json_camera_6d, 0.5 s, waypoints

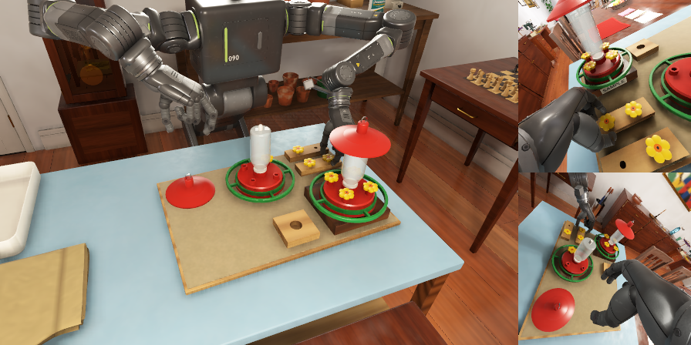R -150 -98 738, -1 80 60, 100 1 1, 62, tips 15 8 124, 24 85 126, 7 85 126, -10 40 66, -22 39 59. L 197 -47 981, -25 82 52, -37 -57 73, 26, tips 15 -19 124, 15 -75 125, 6 -44 74, -10 -40 66, -21 -39 60. Base. Camera 1405, 1 -79 -61
{"right": {"position": [-0.150, -0.098, 0.738], "rotation": [-0.005, -0.603, 0.797, 1.000, 0.005, 0.010], "gripper": 0.062, "thumb": [0.015, 0.008, 0.124], "index": [0.024, 0.085, 0.126], "middle": [0.007, 0.085, 0.126], "ring": [-0.010, 0.040, 0.066], "little": [-0.022, 0.039, 0.059]}, "left": {"position": [0.197, -0.047, 0.981], "rotation": [-0.894, 0.009, -0.448, -0.372, -0.573, 0.730], "gripper": 0.026, "thumb": [0.015, -0.019, 0.124], "index": [0.015, -0.075, 0.125], "middle": [0.006, -0.044, 0.074], "ring": [-0.010, -0.040, 0.066], "little": [-0.021, -0.039, 0.060]}, "base": [0.000, 0.000, 0.000]}

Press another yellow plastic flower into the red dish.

{"right": {"position": [-0.150, -0.098, 0.738], "rotation": [-0.006, -0.606, 0.795, 1.000, 0.003, 0.010], "gripper": 0.063, "thumb": [0.013, 0.008, 0.124], "index": [0.024, 0.086, 0.125], "middle": [0.007, 0.085, 0.126], "ring": [-0.010, 0.040, 0.066], "little": [-0.021, 0.039, 0.059]}, "left": {"position": [0.197, -0.047, 0.981], "rotation": [-0.893, 0.006, -0.450, -0.374, -0.566, 0.735], "gripper": 0.003, "thumb": [0.015, -0.024, 0.125], "index": [0.015, -0.068, 0.126], "middle": [0.006, -0.043, 0.074], "ring": [-0.010, -0.040, 0.066], "little": [-0.021, -0.039, 0.060]}, "base": [0.000, 0.000, 0.000]}
